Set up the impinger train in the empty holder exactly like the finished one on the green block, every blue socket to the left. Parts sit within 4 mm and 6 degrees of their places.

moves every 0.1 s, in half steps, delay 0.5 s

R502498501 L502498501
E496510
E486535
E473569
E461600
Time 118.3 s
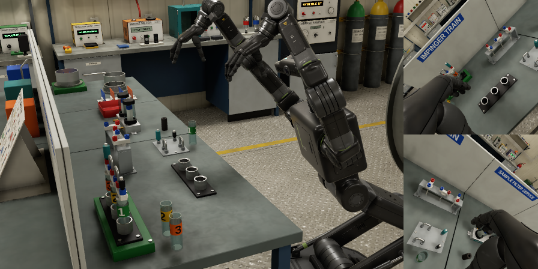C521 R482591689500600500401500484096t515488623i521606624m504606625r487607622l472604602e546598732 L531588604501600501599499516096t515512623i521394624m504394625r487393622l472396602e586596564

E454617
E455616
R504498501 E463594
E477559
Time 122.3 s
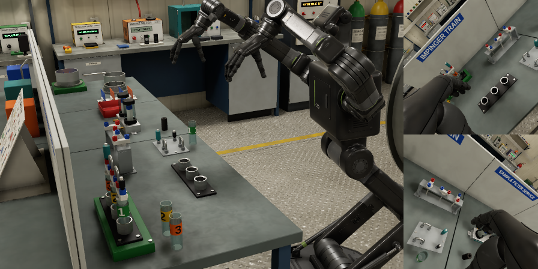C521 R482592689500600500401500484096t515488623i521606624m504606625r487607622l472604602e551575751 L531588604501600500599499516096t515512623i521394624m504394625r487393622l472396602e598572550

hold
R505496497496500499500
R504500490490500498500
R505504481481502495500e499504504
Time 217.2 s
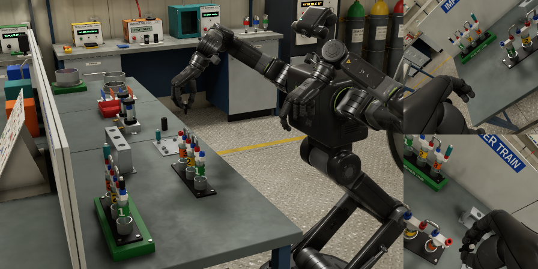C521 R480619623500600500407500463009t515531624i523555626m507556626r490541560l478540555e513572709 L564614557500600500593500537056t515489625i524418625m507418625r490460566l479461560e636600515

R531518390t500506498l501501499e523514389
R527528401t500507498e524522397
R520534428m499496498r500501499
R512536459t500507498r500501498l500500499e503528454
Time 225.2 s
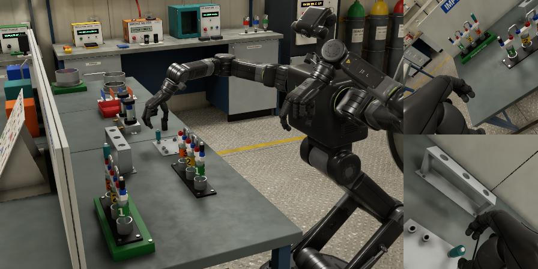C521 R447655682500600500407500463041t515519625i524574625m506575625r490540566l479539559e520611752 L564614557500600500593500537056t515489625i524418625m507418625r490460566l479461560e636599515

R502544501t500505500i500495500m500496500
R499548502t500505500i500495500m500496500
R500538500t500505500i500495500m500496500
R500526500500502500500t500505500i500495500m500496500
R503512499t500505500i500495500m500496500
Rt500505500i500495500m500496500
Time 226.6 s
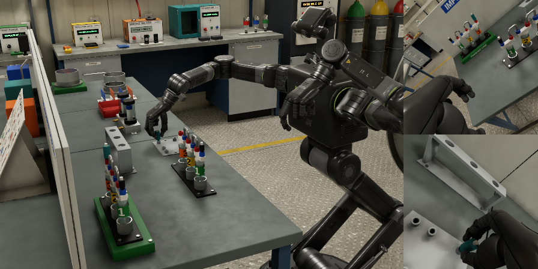C521 R447666682500600500407500464015t515532625i524561626m506562626r490540566l479539559e520613752 L564614557500600500593500537056t515489625i524418625m507418625r490460566l479461560e636600515

R500476500r500500497
R500468500l500500498
R501454498t503514496r500500497l500500498
R501438496
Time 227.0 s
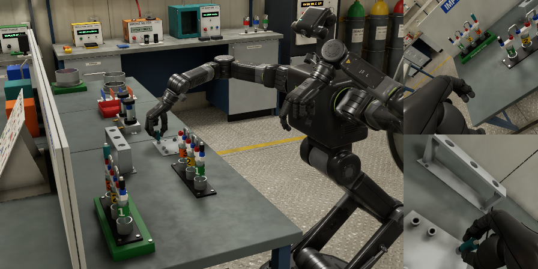C521 R447666682500600500407500464012t515534624i524559626m506563625r490540564l479539558e520613752 L564614557500600500593500537056t515489625i524418625m507418625r490460566l479461560e636600515

R506416490r500501497l500501498
R510398480e494464489
R516390465e487458478
R521396452r500501499l500501499e483456467
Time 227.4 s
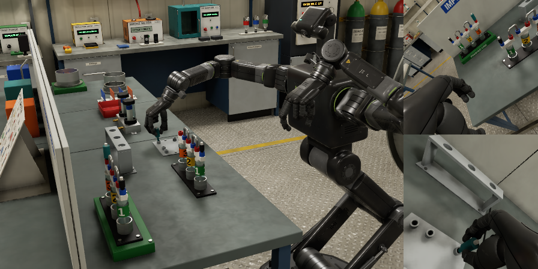C521 R447661682500600500407500464011t514535624i525559625m506563625r490540560l479540554e520612752 L564614557500600500593500537056t515489625i524418625m507418625r490460566l479461560e636600515

R530408435
R537420422
R543436409t503514495r499501499
R545450404
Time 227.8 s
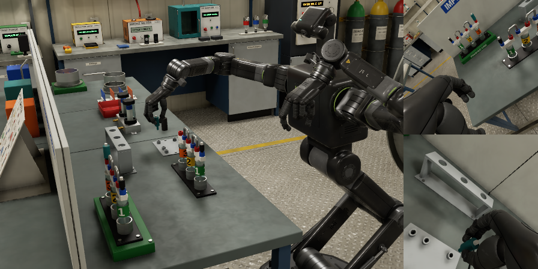C521 R448648680500600500407500464011t515534624i525559625m506562625r490541557l478541552e520608751 L564614557500600500593500537056t515489625i524418625m507418625r490460566l479461560e636600515

R549466399e475460434
R550476395
R550486395
R548494394
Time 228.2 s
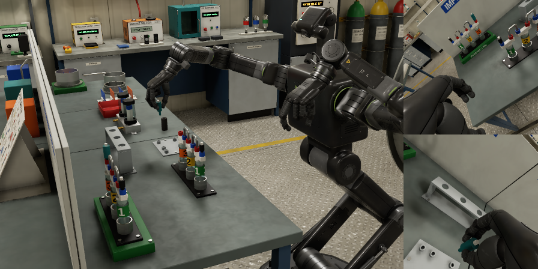C521 R454628667500600500407500464011t515534624i525559625m506562625r490541557l478542551e514598741 L564614557500600500593500537056t515489625i524418625m507418625r490460566l479461560e636599515

R548502396
R543508407e485482423
R534514430
R525516454
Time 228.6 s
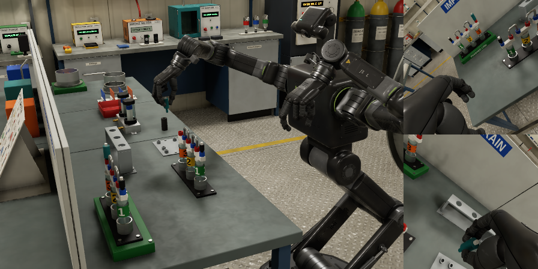C521 R462622649500600500407500464011t515534624i525559625m506562625r490542556l478542551e511593731 L564614557500600500593500537056t515489625i524418625m507418625r490460566l479461560e636600515

R513514479
Rt504514496i497492497r500501500
hold
hold
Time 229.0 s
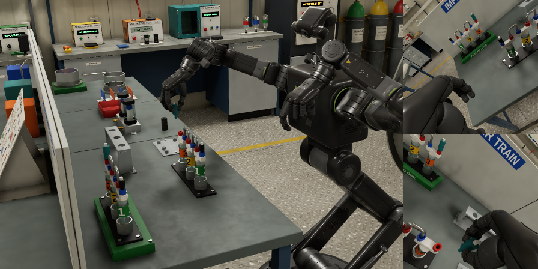C521 R471623629500600500407500464011t515534624i525559625m506562625r490542556l478542551e507589716 L564614557500600500593500537056t515489625i524418625m507418625r490460566l479461560e636600515

hold
hold
Rt502515495i499491497
R500498504t501516495
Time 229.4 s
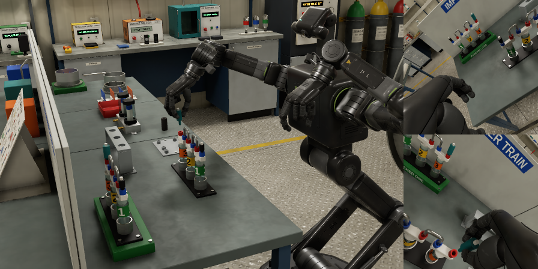C521 R474625623500600500407500464011t515534624i524559625m506562625r490542556l478542551e506589711 L564614557500600500593500537056t515489625i524418625m507418625r490460566l479461560e636600515

Ri499490497
hold
Rt502516494m500493497
hold
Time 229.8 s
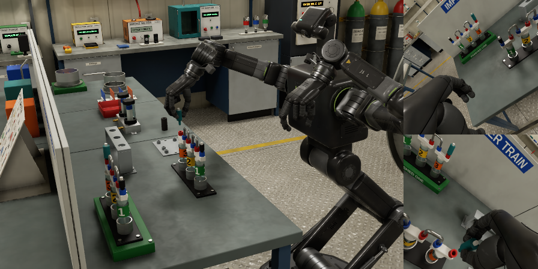C521 R474625623500600500407500464012t517534625i523560625m506562625r490543556l478542551e506589711 L564614557500600500593500537056t515489625i524418625m507418625r490460566l479461560e636600515

hold
R504508506497500503500
R506518507493500506500
R506526507
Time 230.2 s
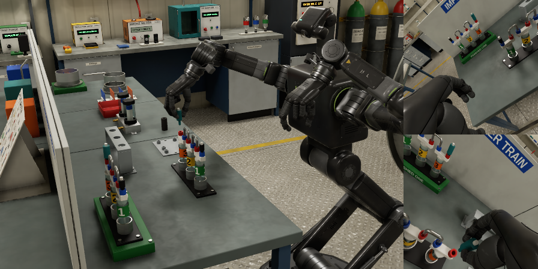C521 R474625623500600500407500464011t516534625i525559626m506562625r490543556l478542551e506589711 L564614557500600500593500537056t515489625i524418625m507418625r490460566l479461560e636600515

R503526503
R501524503
R501522503
R501518503
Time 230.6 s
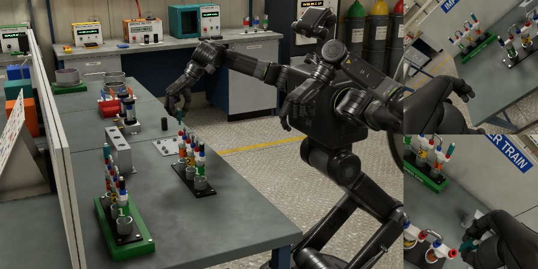C521 R474625623499600500407499464011t516534624i525559626m506562625r490543556l478542551e506589711 L564614557500600500593500537056t515489625i524418625m507418625r490460566l479461560e636600515

R501516503
R501514503
R501514503
R499512502t502517494i497490496
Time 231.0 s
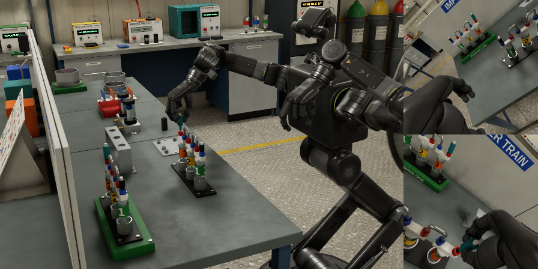C521 R475631624497600497407496464011t516534624i525559626m506562625r490543556l478542551e505592713 L564614557500600500593500537056t515489625i524418625m507418625r490460566l479461560e636600515

R499512502t502519494i497489496m500492497
Rt502520493
hold
hold
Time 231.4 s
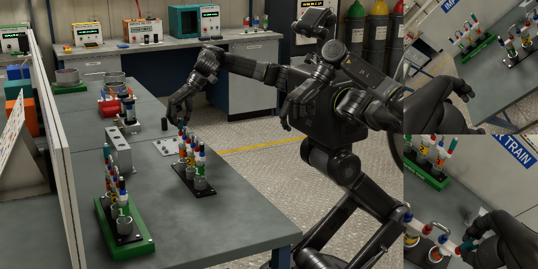C521 R475634624497600497407496464011t516534624i525559626m506562625r490543556l478542551e505594714 L564614557500600500593500537056t515489625i524418625m507418625r490460566l479461560e636600515

hold
hold
hold
Rt503519494i498490496
